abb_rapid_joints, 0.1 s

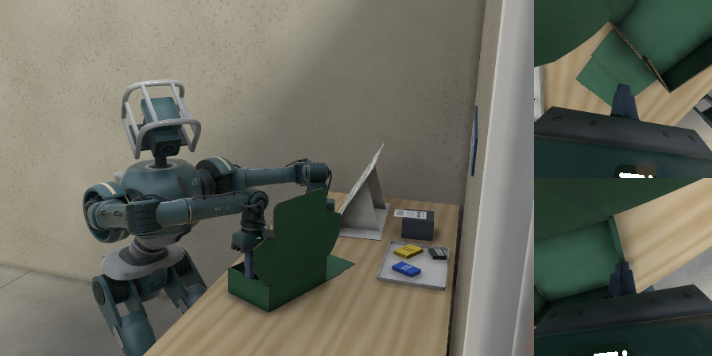R joints 105 12 -96 88 102 -94 75, 447 -15 91, 2 -12 -99, -1 -99 12, 0. L joints 92 58 -75 104 95 -105 -11, 443 281 110, 1 -1 -100, -84 -53 -1, 0. Torso joints 247. Base. Camera 1428 -951 768, -67 69 -28, 72 70 -1
T_ROB_R: MoveAbsJ [105.3,12.0,-95.8,87.6,102.2,-94.5,75.2], vmax, fine, tool0;
T_ROB_R: g_MoveTo 0.2;
T_ROB_L: MoveAbsJ [91.8,57.6,-74.8,103.9,94.9,-105.2,-10.5], vmax, fine, tool0;
T_ROB_L: g_MoveTo 0.0;
Set_torso [246.6];
Set_base [0.0,0.0,0.0];

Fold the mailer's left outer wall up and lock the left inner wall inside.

T_ROB_R: MoveAbsJ [104.6,12.0,-96.4,88.0,101.8,-94.0,75.3], vmax, fine, tool0;
T_ROB_R: g_MoveTo 5.2;
T_ROB_L: MoveAbsJ [91.4,61.0,-74.7,102.6,93.4,-105.7,0.8], vmax, fine, tool0;
Set_torso [245.0];
Set_base [-0.1,0.0,0.0];
